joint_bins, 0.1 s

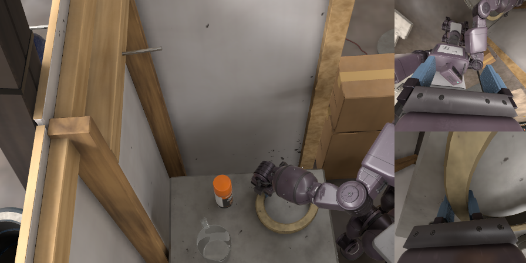R joints 79 -3 124 83 105 67 94, 546 -463 27, 1 -1 -100, -23 97 -1, 28. L joints 160 38 -96 63 -22 115 -112, 316 -44 834, 0 0 -100, 0 -100 0, 94. Torso joints 394. Camera 1047 86 1884, -21 -44 -87, -80 59 -10

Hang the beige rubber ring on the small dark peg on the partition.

133 128 127 133 125 131 126 3 128 128 128 128 128 128 128 255 128
